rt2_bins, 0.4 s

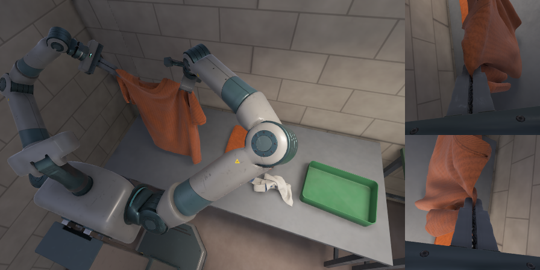R 558 -150 736, 35 45 -82, 92 0 40, 3. L 560 168 737, 35 -45 -82, -92 0 -39, 3. Base. Camera -42 -505 1342, 52 27 -81, 33 -94 -10

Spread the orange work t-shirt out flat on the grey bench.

0 128 124 128 128 128 128 255 128 132 128 128 128 128 255 128 128 128
